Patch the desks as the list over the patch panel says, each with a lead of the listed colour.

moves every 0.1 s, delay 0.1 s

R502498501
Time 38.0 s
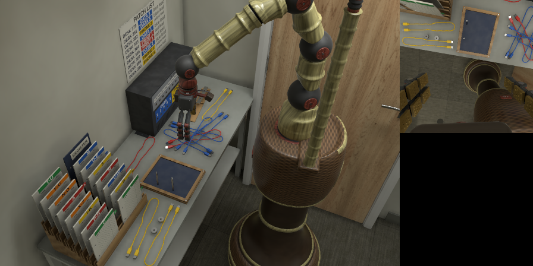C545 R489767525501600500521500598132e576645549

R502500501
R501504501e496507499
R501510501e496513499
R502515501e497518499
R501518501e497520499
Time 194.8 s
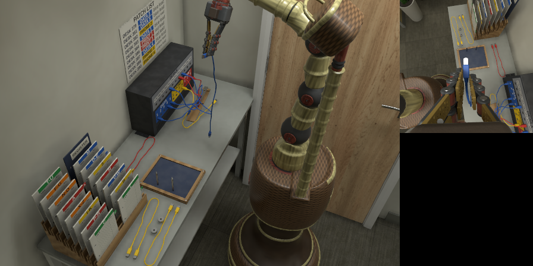C545 R508720588476590463415499553010e605689554

R523500552502502498500
R523500552502502499500
R524499552502502499500
R525499551502502498500
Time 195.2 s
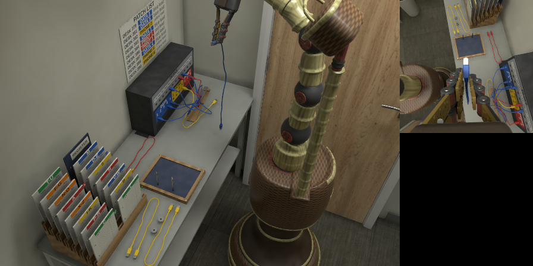C545 R517720610476591465417499556010e600689558

R524500550502502498500
R522501547502502499500
R519504541502502499500
R512511524502504500500
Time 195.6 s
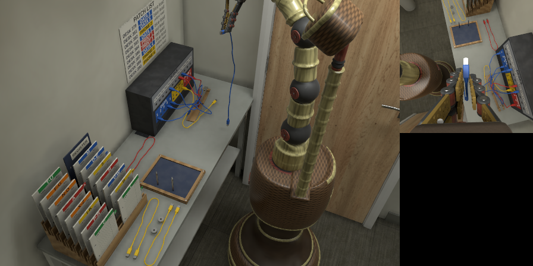C545 R527721632476591467419499558010e595690568

R504520504503505500500
R495528482504507500500
R488534468504508501500
R485537463504508501500
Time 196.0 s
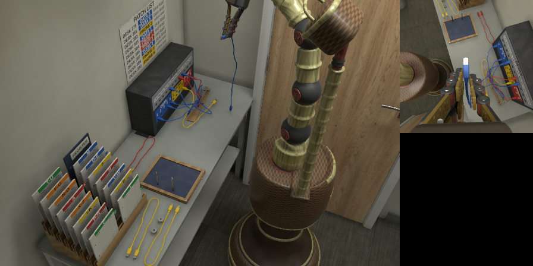C545 R527731632473592473424497565010e597689564

R485539464504508502500
R484539467504509502500
R482539468505511503500
R478539472508515504500
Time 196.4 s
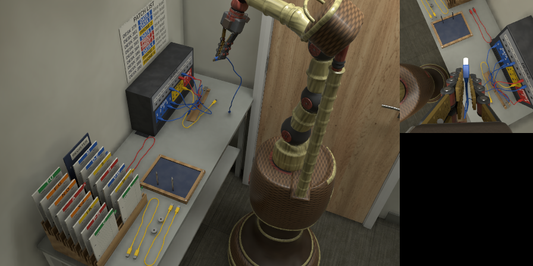C545 R519749616468593483433491574010e607690550

R475540476510518505500
R472539481513520506500
R471538485514521506500
R472534487513520505500
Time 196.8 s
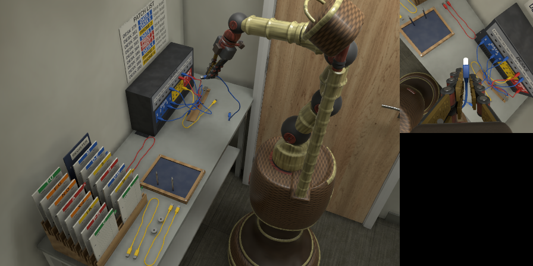C545 R508767607462592509457473586010e620693543

R474530489512518504500
R475528490511516503500
R475528493512515502500
R474528497514515501500
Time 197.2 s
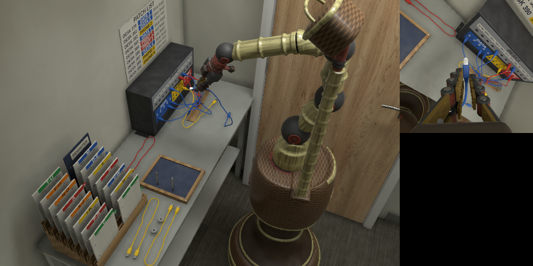C545 R497781602464586536482456588010e621694551

R473528500515516500500
R471529506518517498500
R467530512522517496500
R466531516523516494500
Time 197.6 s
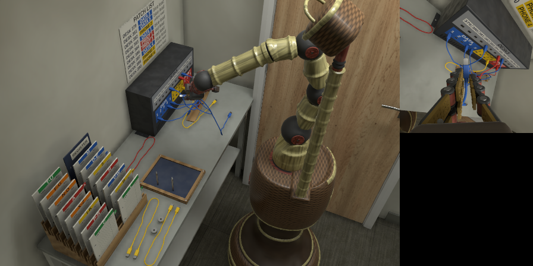C545 R484794603479574564501435576010e597694556

R467531517523516493500
R469530518523515492500
R468533519525513492500
R468536519527510491500
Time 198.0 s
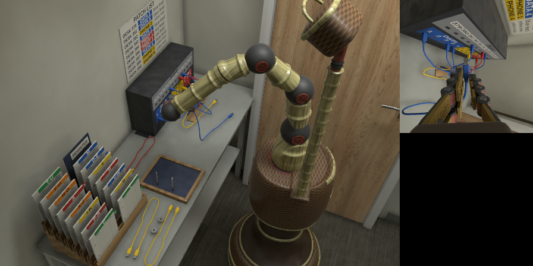C545 R469808610505548587507412548010e555708554

R472537517526507492500
R476534514524503494500
R483525511518501496500
R490516508512500497500
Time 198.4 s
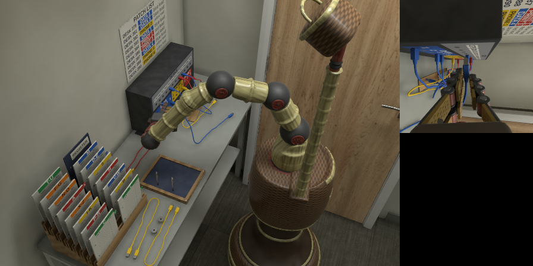C545 R456824617517512598500401513010e521736553

R496507505
R500503503
R501499501
R501499501500500500500
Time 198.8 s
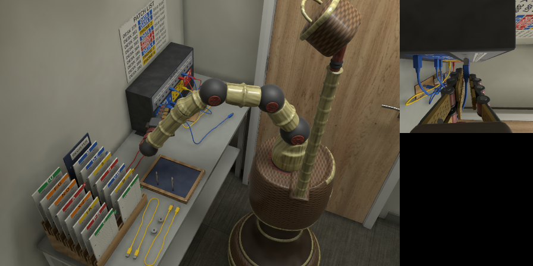C545 R454827618517505598499400505010e514746553

hold
R499501502501503500500
R497502503501508500500
R496501504501507500500
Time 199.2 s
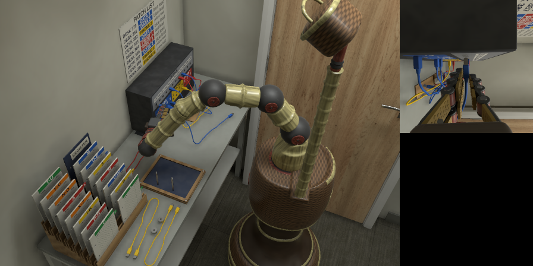C545 R453828618521504598499400504010e513747553

R497499503
R500498502
R499497502
R497497503
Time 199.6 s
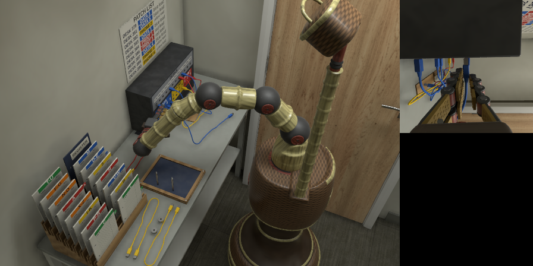C545 R452828619525503597499400504010e510751554

R496498503
R495498504
R494498505
hold
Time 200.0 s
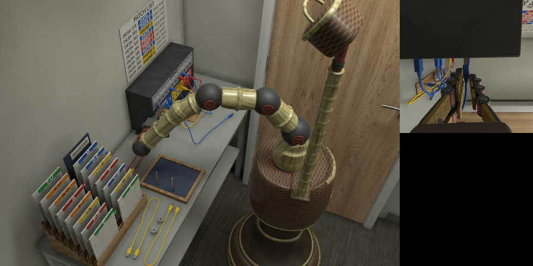C545 R452828619526503596499400504010e509752555

hold
R497498503497499502500
R499498501494499503500
R499496501490499504500
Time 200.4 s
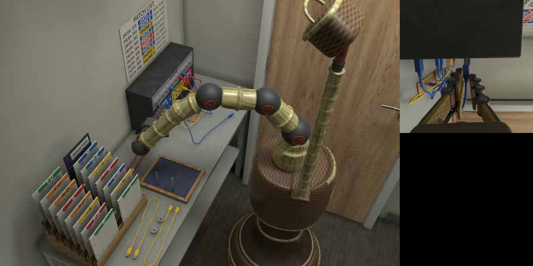C545 R452828619528506596500400506010e509752555

R499495501488499505500
R498495502492498504500
R497497503
R495498503503499500500
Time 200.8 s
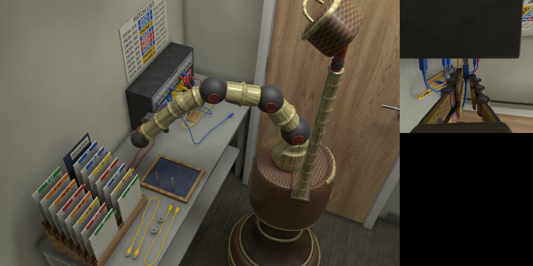C545 R452828619527520594505402519010e513745555

R494498503505499499500
hold
hold
R497500503509497496500
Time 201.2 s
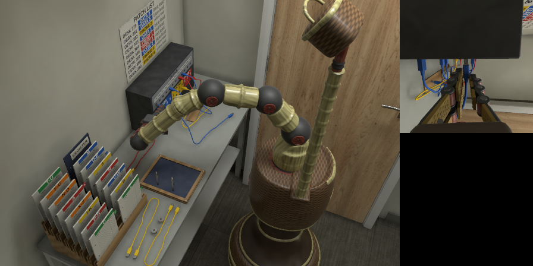C545 R452828619528515595503401514010e511748555

R499502502518497492500
R499503501518498492500
R499501502514499493500
R498499503508498496500
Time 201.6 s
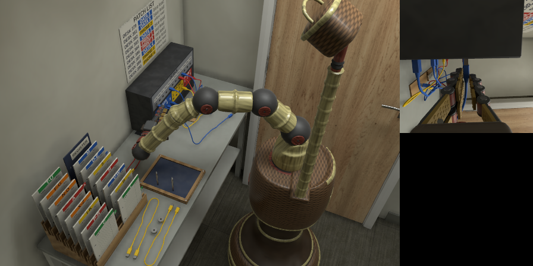C545 R452829619528491596493401493010e506758555

R497498504
R496497504497498501500
R495496504495499503500
R495497504496498502500
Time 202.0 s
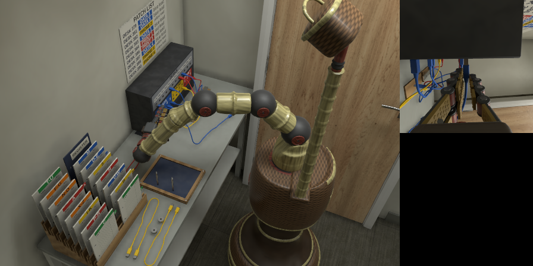C545 R452829619528488595492401490010e505761555

R495497504
hold
hold
R499497502
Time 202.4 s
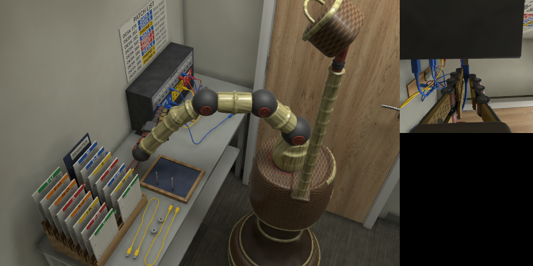C545 R452829619528491596492401493010e505760555

R503497501499498501500
R504496501494497504500
R504495501489497506500
R504494501491498505500
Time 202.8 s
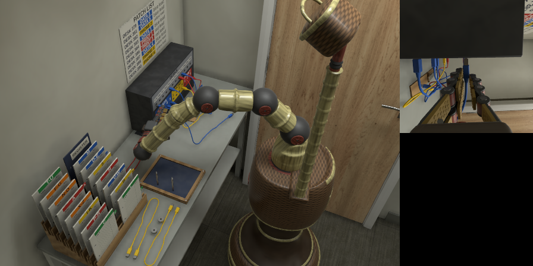C545 R452829619525497597496400498010e507756554

hold
hold
hold
R501498501500501501500
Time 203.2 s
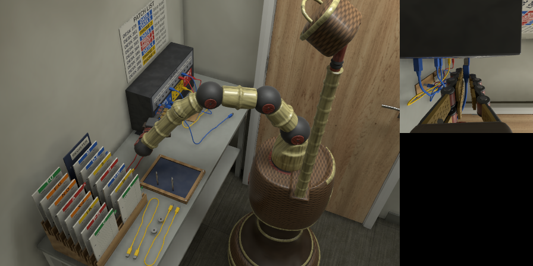C545 R453828619524503597499400504010e510751554

R501497501
hold
R500498501
R499498502
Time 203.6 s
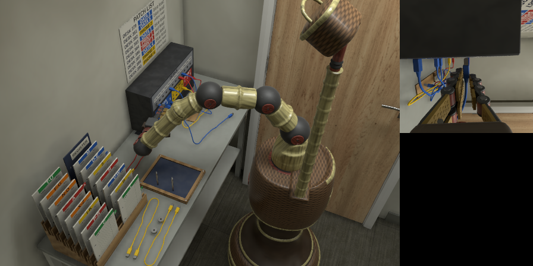C545 R452828619525503597500400504010e510751554

R499499502
R499499502
hold
R498498501
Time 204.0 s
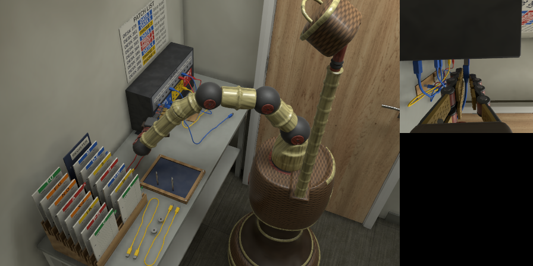C545 R452828620525503597500400503010e510751555

R498498502
R497498502
R498499502
R498499502
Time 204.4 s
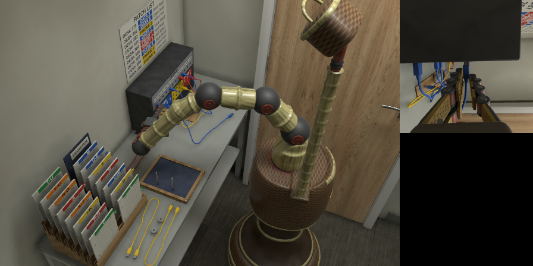C545 R451828620526503597500400503010e509752555

hold
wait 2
R498499502
R497499502
R497499502
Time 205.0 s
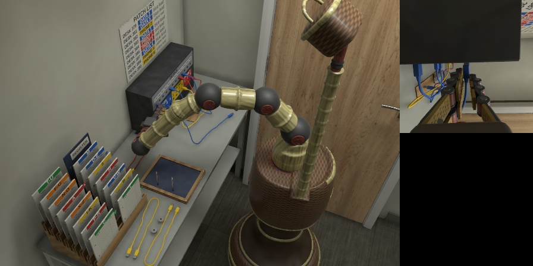C545 R450828620526503597500400503010e509753555

R498499502500499500500
R500499501
hold
hold
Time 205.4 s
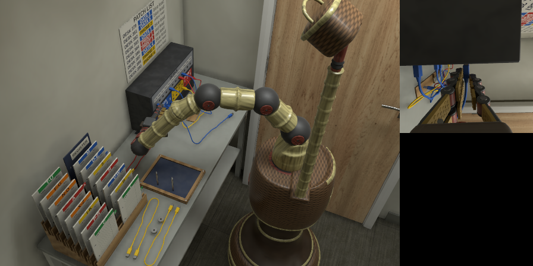C545 R450828620526502596500400502010e508753555

R500498501499499500513
hold
hold
hold
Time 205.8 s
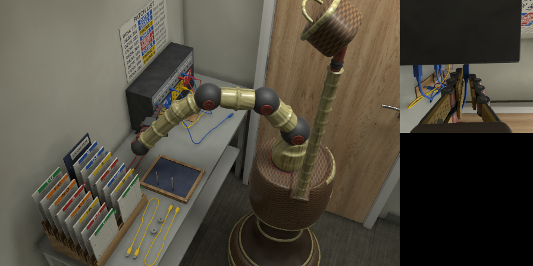C545 R450828620526503597499400503011e509753555

hold
hold
hold
hold
